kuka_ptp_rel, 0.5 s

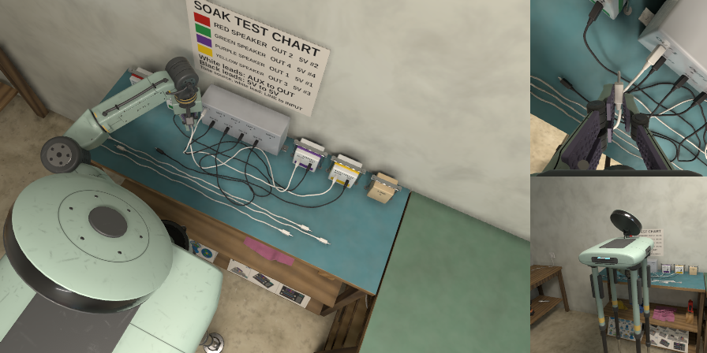R joints -80 104 74 108 -106 -100 -69, 643 186 140, 3 3 -100, 61 -79 -1, 10. Torso joints 592. Base. Camera 87 -270 1225, 41 13 -90, 44 -90 7

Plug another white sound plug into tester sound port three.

PTP_REL {A1 11.35, A2 -1.99, A3 0.35, A4 3.37, A5 1.03, A6 1.50, A7 16.13}
GRIP(0.0)
SET_torso({t1 -1.2})
